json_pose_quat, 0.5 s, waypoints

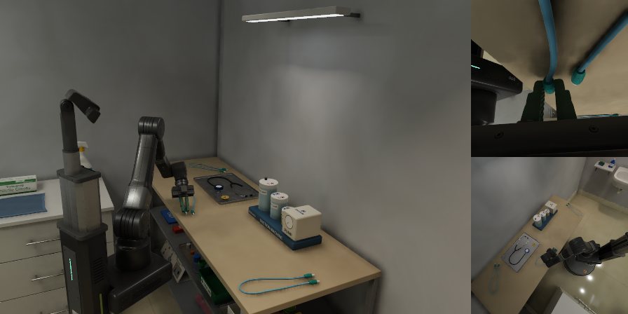R 440 63 27, -40 -56 -73, 82 -58 0, 13. Base. Camera -789 -1113 833, 78 56 -29, 59 -81 4
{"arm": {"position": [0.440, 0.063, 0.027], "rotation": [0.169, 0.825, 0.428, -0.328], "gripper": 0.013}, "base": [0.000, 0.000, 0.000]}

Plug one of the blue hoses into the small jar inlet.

{"arm": {"position": [0.479, -0.010, 0.119], "rotation": [0.043, 0.908, 0.361, -0.207], "gripper": 0.000}}
